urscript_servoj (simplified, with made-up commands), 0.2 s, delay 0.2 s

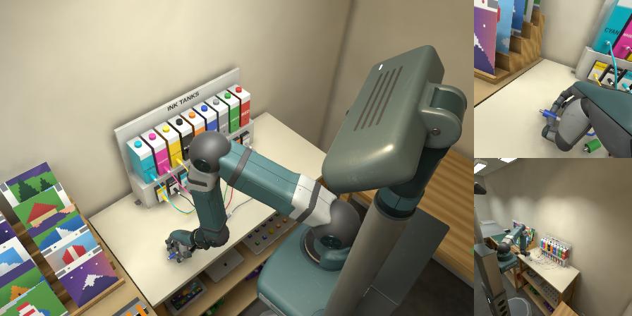R joints -23 62 125 -51 40, 475 208 14, 7 45 -89, 99 -14 0, 2, tips 18 34 106, 20 55 109, 6 45 62. Torso joints 788. Base. Camera -110 531 1197, 46 -50 -74, -73 -68 1
servoj([-0.3928, 1.0756, 2.1855, -0.8972, 0.6967])
rq_move(251)
set_thumb([0.018, 0.034, 0.106])
set_index([0.020, 0.055, 0.109])
set_middle([0.006, 0.045, 0.062])
set_torso([0.788])
set_base([0.000, 0.000, 0.0000])

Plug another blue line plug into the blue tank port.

servoj([-0.3928, 1.0145, 2.2225, -0.8724, 0.6967])
rq_move(255)
set_thumb([0.018, 0.036, 0.104])
set_index([0.021, 0.047, 0.104])
set_middle([0.006, 0.046, 0.062])
set_base([0.000, 0.000, 0.0002])
